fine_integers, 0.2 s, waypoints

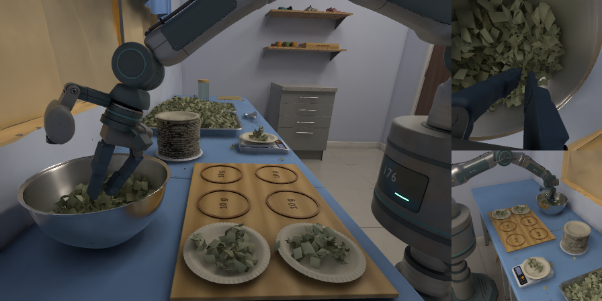R 836 82 97, 36 17 -92, 74 55 39, 12. Base. Camera 617 531 342, -6 -94 -33, -100 5 3
83645,8161,9712,13005,25452,4649,1177,0,0,0

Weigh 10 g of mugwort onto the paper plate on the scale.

84049,8190,11354,14004,23597,4918,1163,13,-22,-1
